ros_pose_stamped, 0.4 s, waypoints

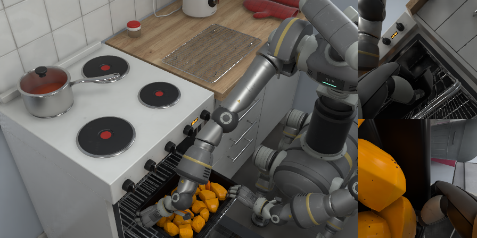R 799 -372 588, -16 -71 -69, 99 -8 -15, 0, tips 13 32 104, 18 42 105, 4 41 103, -10 48 102, -22 41 91. L 507 -171 587, -1 -74 -67, 0 67 -74, 0, tips 13 -36 104, 15 -49 104, 3 -46 105, -10 -48 102, -24 -55 92. Camera 1376 237 1817, -59 -45 -67, -61 79 0
right_pose: {position: {x: 0.7990, y: -0.3717, z: 0.5882}, orientation: {x: 0.655, y: 0.643, z: -0.333, w: 0.215}}
right_gripper: {position: 0.0000}
right_thumb: {thumb_x: 0.0128, thumb_y: 0.0321, thumb_z: 0.1036}
right_index: {index_x: 0.0181, index_y: 0.0419, index_z: 0.1049}
right_middle: {middle_x: 0.0036, middle_y: 0.0415, middle_z: 0.1026}
right_ring: {ring_x: -0.0104, ring_y: 0.0483, ring_z: 0.1015}
right_little: {little_x: -0.0224, little_y: 0.0406, little_z: 0.0910}
left_pose: {position: {x: 0.5067, y: -0.1711, z: 0.5871}, orientation: {x: -0.001, y: -0.915, z: 0.403, w: 0.004}}
left_gripper: {position: 0.0000}
left_thumb: {thumb_x: 0.0126, thumb_y: -0.0364, thumb_z: 0.1036}
left_index: {index_x: 0.0154, index_y: -0.0489, index_z: 0.1039}
left_middle: {middle_x: 0.0029, middle_y: -0.0461, middle_z: 0.1045}
left_ring: {ring_x: -0.0104, ring_y: -0.0480, ring_z: 0.1017}
left_little: {little_x: -0.0237, little_y: -0.0549, little_z: 0.0918}

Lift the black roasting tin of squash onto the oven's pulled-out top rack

right_pose: {position: {x: 0.7981, y: -0.3739, z: 0.5852}, orientation: {x: 0.655, y: 0.643, z: -0.331, w: 0.221}}
right_thumb: {thumb_x: 0.0140, thumb_y: 0.0614, thumb_z: 0.0883}
right_index: {index_x: 0.0159, index_y: 0.0270, index_z: 0.0975}
right_middle: {middle_x: 0.0046, middle_y: 0.0275, middle_z: 0.0916}
right_ring: {ring_x: -0.0095, ring_y: 0.0403, ring_z: 0.0975}
right_little: {little_x: -0.0224, little_y: 0.0408, little_z: 0.0914}
left_pose: {position: {x: 0.5058, y: -0.1708, z: 0.5849}, orientation: {x: 0.001, y: -0.914, z: 0.407, w: 0.002}}
left_thumb: {thumb_x: 0.0108, thumb_y: -0.0670, thumb_z: 0.0853}
left_index: {index_x: 0.0164, index_y: -0.0355, index_z: 0.0983}
left_middle: {middle_x: 0.0043, middle_y: -0.0364, middle_z: 0.0990}
left_ring: {ring_x: -0.0092, ring_y: -0.0428, ring_z: 0.0999}
left_little: {little_x: -0.0235, little_y: -0.0523, little_z: 0.0914}
